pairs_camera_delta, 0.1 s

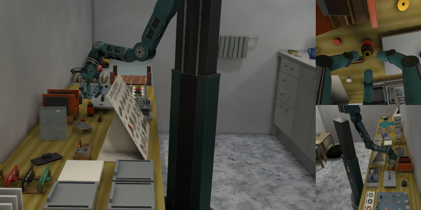R -347 -51 1999, -3 96 27, 62 -19 76, 39, tips 0 -29 151, 23 13 151, -24 14 151. Base. Camera 620, 3 -96 -27

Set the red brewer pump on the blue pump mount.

position x=+0 y=+0 z=+0 rotation rx=+0.1 ry=-0.1 rz=+0.1 grip=+7 thumb thumb_x=+0 thumb_y=-1 thumb_z=+0 index index_x=+4 index_y=+2 index_z=+1 middle middle_x=-3 middle_y=+2 middle_z=+1 | base forward=+0 left=+0 turn_left=+0.0
